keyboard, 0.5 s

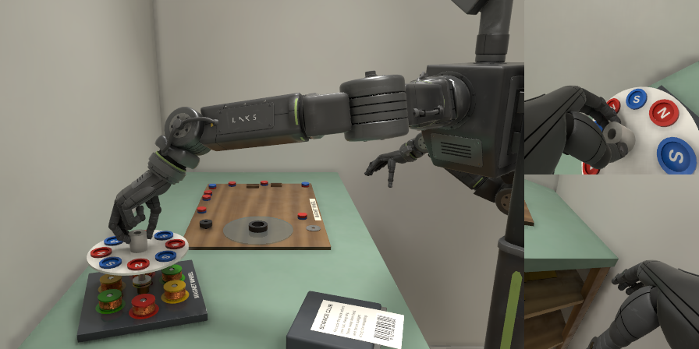R 387 417 1405, -35 93 -3, -58 -20 79, 81, tips 13 -10 103, 18 89 104, 3 90 105, -11 90 102, -24 88 86. L -215 304 697, -1 100 0, 95 1 30, 21, tips 12 -24 104, 20 -56 105, 5 -57 105, -8 -36 47, -18 -35 43. Base. Camera 430, 0 27 96, 100 1 0

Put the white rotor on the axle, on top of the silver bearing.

L> f12 x15
